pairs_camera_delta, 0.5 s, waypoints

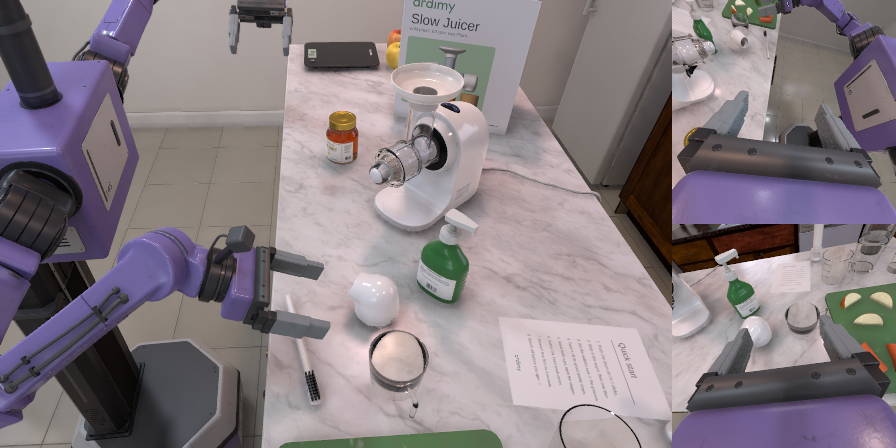R -28 101 670, 91 26 34, 10 65 -75, 94. L -153 -357 985, -1 96 -28, -100 -3 -4, 94. Camera 1698, 1 -74 -67

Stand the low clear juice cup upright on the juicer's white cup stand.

R: position x=+86 y=+88 z=+53 rotation rx=+1.3 ry=+14.6 rz=+12.2 | L: position x=+0 y=+0 z=+0 rotation rx=+0.0 ry=+0.0 rz=+0.0
